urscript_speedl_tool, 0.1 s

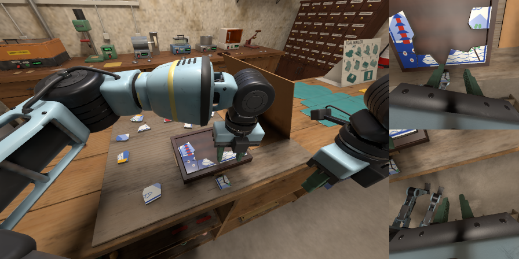R 272 286 141, 0 100 0, 94 0 34, 25. L 103 318 238, 0 100 3, 100 0 4, 47. Base. Head 10 41. Camera 389, 0 66 75, 100 0 0

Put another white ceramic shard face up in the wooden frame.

speedl(in_tool([0.000, 0.000, 0.000, 0.00, 0.00, 0.00]), a=5) # right
rq_move(196) # right
speedl(in_tool([-0.131, -0.077, 0.027, -0.04, 0.02, -0.83]), a=5) # left
rq_move(146) # left
set_base([0.000, 0.000, 0.00])
set_head([0.00, 0.00])
